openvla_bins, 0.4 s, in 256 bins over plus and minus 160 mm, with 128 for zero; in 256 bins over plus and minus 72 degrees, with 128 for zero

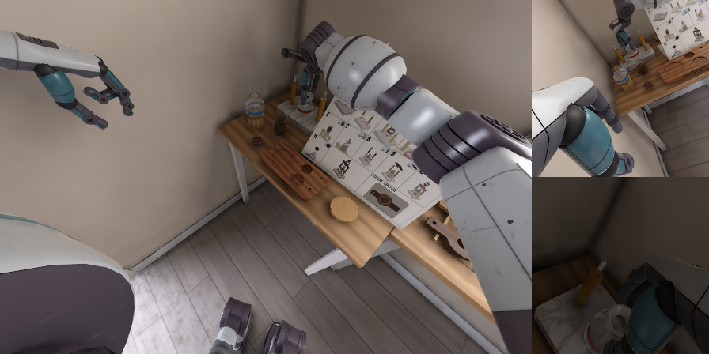R 177 -357 764, -1 55 84, 41 -76 50, 66, tips 21 14 153, 30 101 155, 6 100 155. L -354 -145 411, 0 55 84, -66 63 -41, 22, tips 21 -29 154, 22 -87 155, 9 -55 93. Base. Camera 556, 0 -55 -83

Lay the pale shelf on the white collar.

128 121 118 128 128 128 149 128 128 128 128 128 128 128 128 128 128 128 128 128 128 128 46 128 128 128 128 128 128 128 128 128 128 128 128
